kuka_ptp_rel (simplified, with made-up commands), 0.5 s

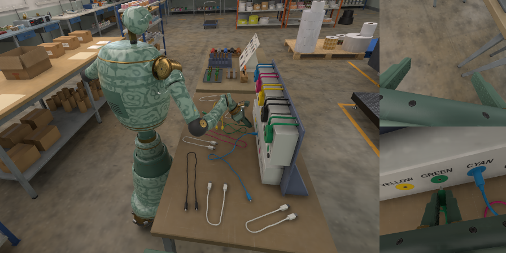R joints -21 44 15 117 35 -95 99, 335 -564 926, 33 -58 -74, -86 -51 1, 13. L joints -31 52 30 140 68 -82 49, 364 404 1038, 66 1 -75, 1 -100 0, 110. Torso joints 410. Base. Camera -657 -984 1674, 60 54 -58, 64 -77 -5

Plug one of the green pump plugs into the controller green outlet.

R: PTP_REL {A1 1.11, A2 1.04, A3 -0.31, A4 -2.19, A5 0.28, A6 1.92, A7 -1.38}
R: GRIP(0.0)
